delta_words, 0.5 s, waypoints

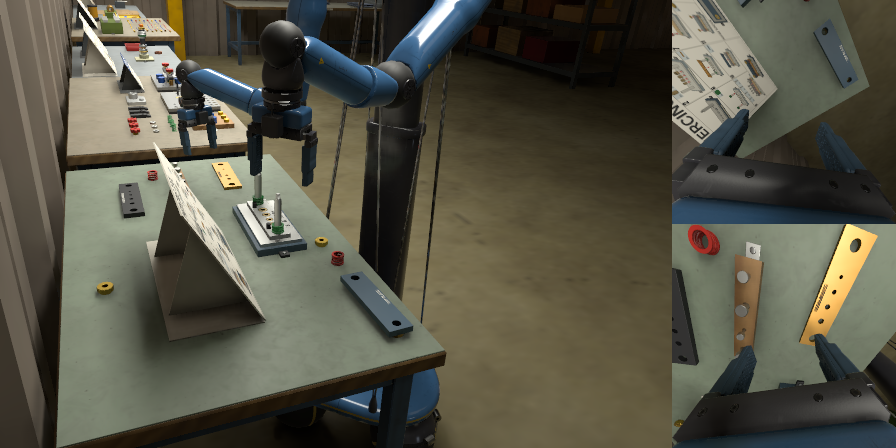R -389 564 1624, 11 99 -7, 69 -2 72, 82. L -80 365 936, 0 100 0, 93 0 -38, 94. Base. Camera 691, 2 44 90, 100 -5 0

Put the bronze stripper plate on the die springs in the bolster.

R left 25 down 71 away 37 tipaway 5 cw 10 tipleft 6 L right 0 B500500499
